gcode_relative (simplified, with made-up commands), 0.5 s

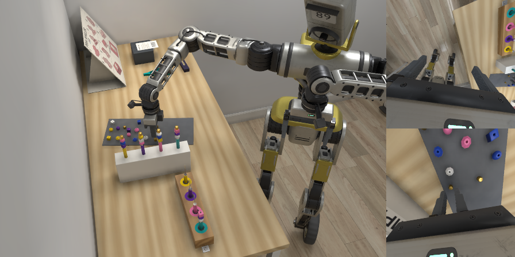R 234 -604 55, 0 1 -100, -98 -20 0, 20. L 402 -33 340, 0 0 -100, 0 -100 0, 110. Base. Camera 1224 -125 1113, -69 -21 -69, -28 96 -2

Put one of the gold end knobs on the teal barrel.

T1 G91 G1 X0.4 Y0.1 Z-12.6
